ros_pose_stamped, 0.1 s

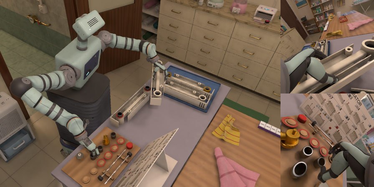R 392 -497 894, 0 0 -100, 94 -34 0, 28, tips 13 11 91, 13 68 91, 5 36 62. L 564 91 1006, 4 -43 -90, -95 -28 9, 57, tips 12 -4 104, 16 -72 105, 3 -74 105. Base. Camera 821 -1034 1968, -23 68 -69, 93 36 4
right_pose: {position: {x: 0.3919, y: -0.4974, z: 0.8945}, orientation: {x: 0.818, y: 0.576, z: 0.000, w: 0.002}}
right_gripper: {position: 0.0283}
right_thumb: {thumb_x: 0.0125, thumb_y: 0.0111, thumb_z: 0.0908}
right_index: {index_x: 0.0131, index_y: 0.0677, index_z: 0.0914}
right_middle: {middle_x: 0.0051, middle_y: 0.0363, middle_z: 0.0620}
left_pose: {position: {x: 0.5641, y: 0.0914, z: 1.0059}, orientation: {x: 0.788, y: -0.574, z: 0.147, w: 0.167}}
left_gripper: {position: 0.0568}
left_thumb: {thumb_x: 0.0124, thumb_y: -0.0036, thumb_z: 0.1044}
left_index: {index_x: 0.0164, index_y: -0.0725, index_z: 0.1052}
left_middle: {middle_x: 0.0025, middle_y: -0.0737, middle_z: 0.1054}
base: {forward: 0.0000, left: 0.0000, turn_left: 0.000}

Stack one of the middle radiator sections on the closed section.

right_pose: {position: {x: 0.3916, y: -0.4977, z: 0.8944}, orientation: {x: 0.818, y: 0.576, z: 0.000, w: 0.002}}
right_thumb: {thumb_x: 0.0126, thumb_y: 0.0111, thumb_z: 0.0908}
right_index: {index_x: 0.0131, index_y: 0.0679, index_z: 0.0914}
right_middle: {middle_x: 0.0051, middle_y: 0.0363, middle_z: 0.0621}
left_pose: {position: {x: 0.5367, y: 0.0468, z: 1.0044}, orientation: {x: 0.748, y: -0.624, z: 0.138, w: 0.181}}
left_gripper: {position: 0.0422}
left_thumb: {thumb_x: 0.0163, thumb_y: -0.0498, thumb_z: 0.0924}
left_index: {index_x: 0.0166, index_y: -0.0421, index_z: 0.0983}
left_middle: {middle_x: 0.0034, middle_y: -0.0562, middle_z: 0.1022}
